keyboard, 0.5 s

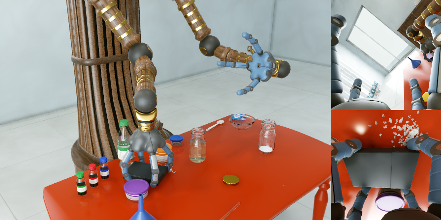R -73 668 1068, 0 100 0, 35 0 -93, 129, tips 0 -78 179, 74 -5 179, -5 71 178, -72 5 179. L 295 317 1274, -74 -24 -62, -66 15 73, 195, tips 0 110 179, 110 0 179, 0 -110 179, -110 0 179. Camera 689, -1 37 93, 100 2 0

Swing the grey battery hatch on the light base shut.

R> d1 r7 x15 index 0 2 0 middle 2 1 0 ring 0 -4 0
